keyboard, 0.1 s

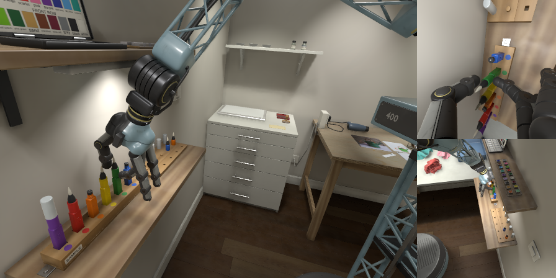R -231 326 500, -44 89 13, 87 46 -19, 27, tips 0 -26 176, 30 115 165, 0 24 177, -30 117 163. Base. Camera 443, 3 41 91, 100 -7 0

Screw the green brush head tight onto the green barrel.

> i4 q8 l1 thumb 0 1 0 index 0 2 -2 ring 0 1 -1
